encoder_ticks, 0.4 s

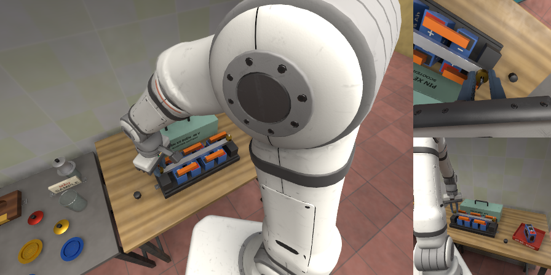R joints -60 14 125 0 41 166, 267 351 858, 1 0 -100, -96 28 -1, 21. Torso joints 386. Base. Head 8 53. Camera -3 161 1410, 60 9 -79, 14 -99 0
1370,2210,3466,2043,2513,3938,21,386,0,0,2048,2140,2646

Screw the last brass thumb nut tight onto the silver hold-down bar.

1370,2212,3466,2044,2510,3732,36,387,0,0,2048,2138,2645
